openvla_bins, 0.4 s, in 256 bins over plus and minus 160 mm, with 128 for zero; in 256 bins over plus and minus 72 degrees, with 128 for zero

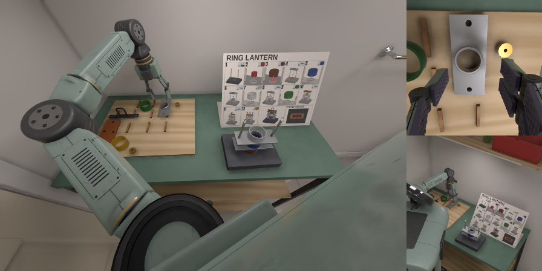R -202 -195 645, 17 60 78, 99 -13 -11, 64. Base. Head -27 52. Camera 481, 0 -62 -79

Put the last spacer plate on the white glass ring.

129 130 138 128 128 128 150 128 128 128 128 128
